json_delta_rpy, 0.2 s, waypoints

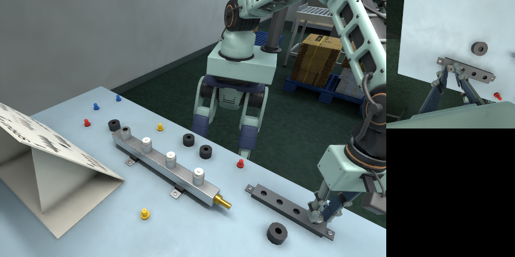R 601 305 57, -1 0 -100, 28 -96 -1, 20. Base. Camera 931 101 496, -74 -23 -63, -31 95 3

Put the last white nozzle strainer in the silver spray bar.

{"arm": {"position": {"x": 0.1, "y": 0.0, "z": 22.8}, "rotation": {"roll": 0.0, "pitch": -0.1, "yaw": 0.0}, "grip": 0.00}, "base": {"forward": -0.2, "left": -0.2, "turn_left": 0.0}}
